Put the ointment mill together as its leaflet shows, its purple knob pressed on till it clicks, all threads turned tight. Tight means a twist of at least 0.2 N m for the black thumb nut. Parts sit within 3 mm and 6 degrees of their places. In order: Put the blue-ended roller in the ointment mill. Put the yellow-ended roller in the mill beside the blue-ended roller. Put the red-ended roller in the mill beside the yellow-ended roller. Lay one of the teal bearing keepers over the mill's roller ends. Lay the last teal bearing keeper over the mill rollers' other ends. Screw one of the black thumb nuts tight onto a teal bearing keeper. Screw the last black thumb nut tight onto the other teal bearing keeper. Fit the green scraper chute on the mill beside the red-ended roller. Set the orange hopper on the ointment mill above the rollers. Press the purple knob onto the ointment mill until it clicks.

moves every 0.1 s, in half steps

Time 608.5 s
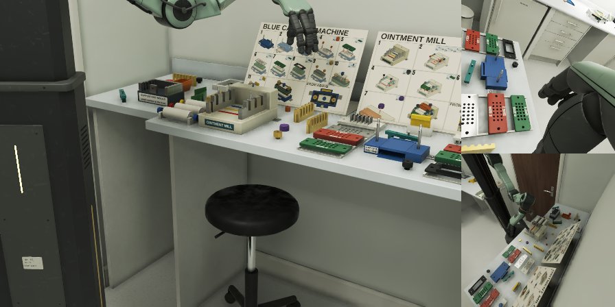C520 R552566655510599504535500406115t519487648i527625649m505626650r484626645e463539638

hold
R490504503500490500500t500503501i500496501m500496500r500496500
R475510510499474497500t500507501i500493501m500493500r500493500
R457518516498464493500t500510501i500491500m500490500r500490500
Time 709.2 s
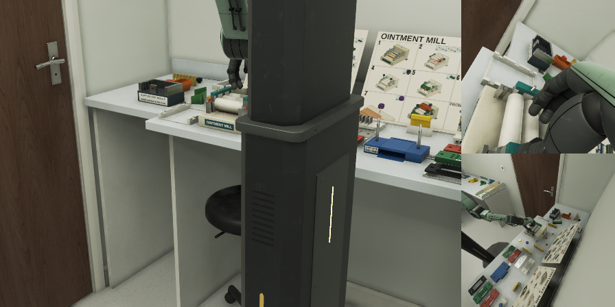C520 R510601669493599509437489577042t522522649i531583650m508583649r486548579e509547563

R482498519488486491500t497507499
R488496525491486490500t497508499
R496494528493486491500t496510499
R507498526497486497500t493508499
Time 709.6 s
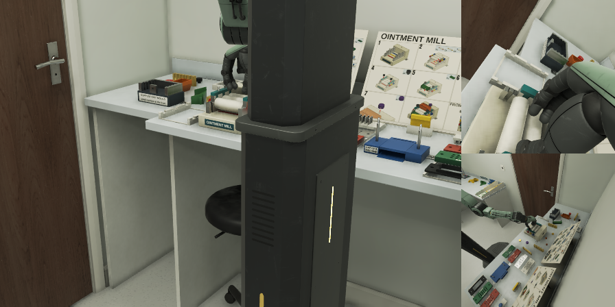C520 R507601673499600500429499571037t526527649i531583650m508583649r486548579e509539572

R522496521502486501500t491506499
R529498507505486504500t492501500
R530502494508486507500t494497500
R525502484510486513500t497494501
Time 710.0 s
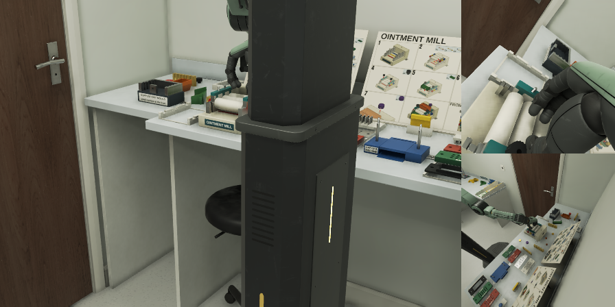C520 R511601675497600502423497564028t516537647i531583650m508583649r486548579e513534577

R522500476509486514500t500492501
R515502472508486512500t503490502
R507502471506486511500t505490502
R497502469502486507500t508491502
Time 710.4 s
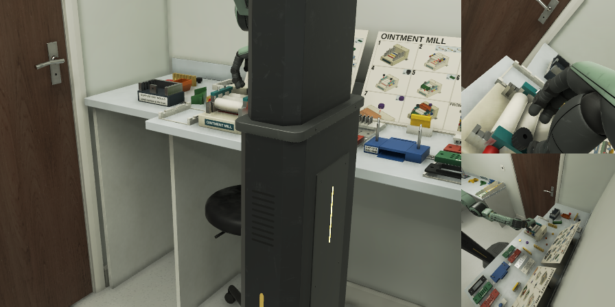C520 R514600671487599509417484553035t511529648i531583650m508583649r486548579e518534576

R487502472499488502500t510495502
R477504481497488497500t510499501
R473504485495488492500t508503500
R479496483495492492500t504505499
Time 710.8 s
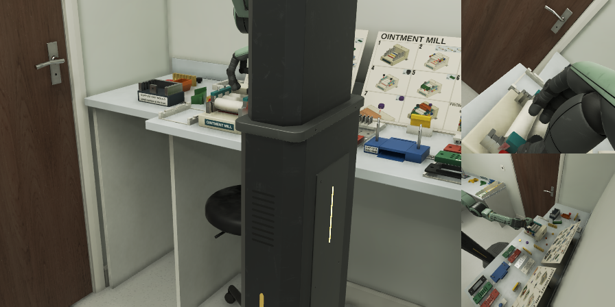C520 R511601666489599506412487545042t522523650i531583650m508583649r486548579e516535575

R489490479497496497500t501505499
R508494490501496503500t498504499
R528502506502494507500t496502500
R537506516503494508500
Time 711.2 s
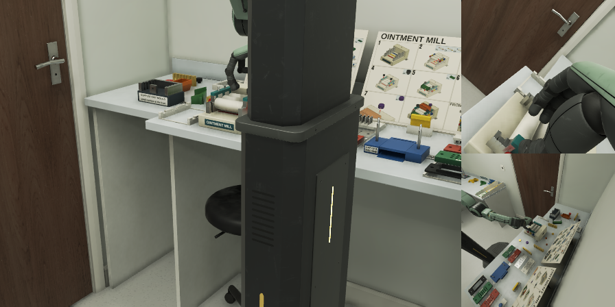C520 R512600665488599505410487542036t522528649i531583650m508583649r486548579e517535575

R536506518503494508500
R520504510
R506498502
hold
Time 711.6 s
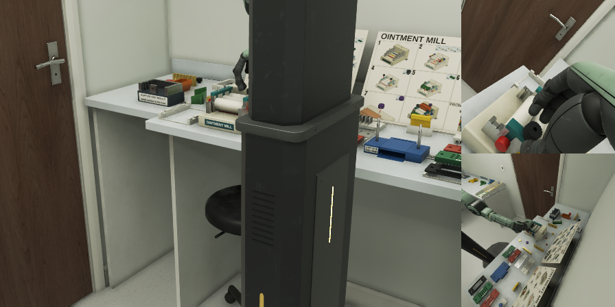C520 R517601667484599506410483539036t520528649i531583650m508583649r486548579e522527580

hold
hold
R502500501
R502500501t500504500i500497500m500497501
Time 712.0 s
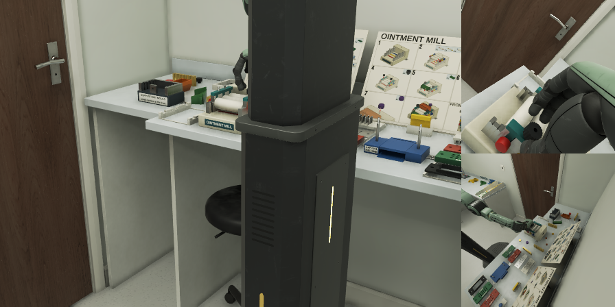C520 R517601667484599506410483539036t520528649i531583650m508583649r486548579e522527580

R502500501501500498500t500506500i500495500m500496501
R500500500498500493500m500495500
R500502500496500488500t500505500i500495500m500494500
R499506502493500484500t500505500i500495500m500494500
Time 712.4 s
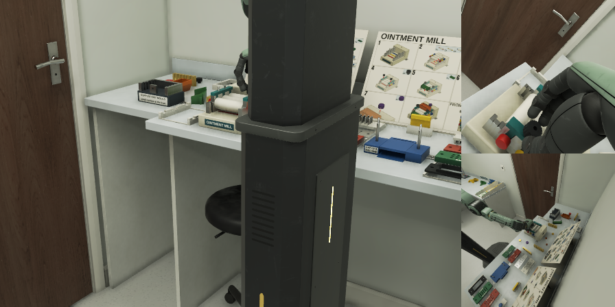C520 R517601667489599505409488539025t520534649i531578650m508577650r486548579e521528580

R497508503490500481500t499505500i500495500m500495500
R496506500491510484500t499505500i499500500m500500499
R498504499497530492500t500505498i499497499m500497498
R499502497501544498500t502516494i498491497m499491496r500501497
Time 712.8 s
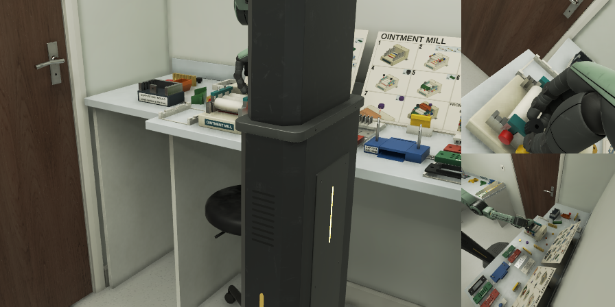C520 R517602667499600500413500549018t519538649i531576650m509575649r486548579e516533577

R499500497500552500500t504527490i498485495m499486495r500500496
R498500499500560500500t504530489i498484495m499485494
R498500499500566500500t504529489r500500497
R499500497501568498500i497485495r500500497
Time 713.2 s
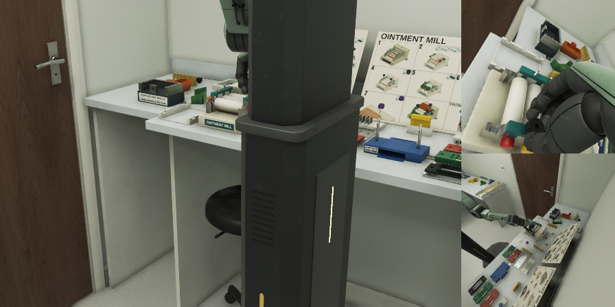C520 R517602667499600500437500578014t519540648i531573650m508572649r486548576e510545564

R498500499501566498500r500500497
R498500499500562500500r500501497
R498500499500560500500r500501497
R498500499501560498500
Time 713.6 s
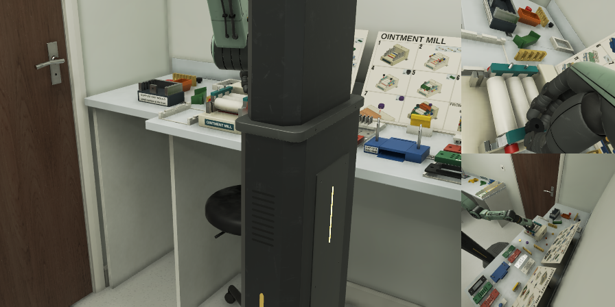C520 R517602667499600500487500599014t519540648i531574650m508572649r486549571e503552555

R498500499501560498500r500501497
R500500500500560500500
R500500500500560500500
R500500500500560500500r500502499
